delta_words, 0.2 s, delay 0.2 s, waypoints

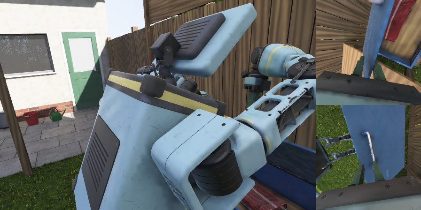R 387 246 728, -16 98 -9, 86 18 48, 25. L 245 331 908, 54 78 30, -69 62 -38, 24. Base. Camera 776, -2 28 96, 100 6 0

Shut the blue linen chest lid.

R right 11 down 28 away 12 tipnear 1 tipleft 1 L right 1 tipaway 0 close 1 B500500500
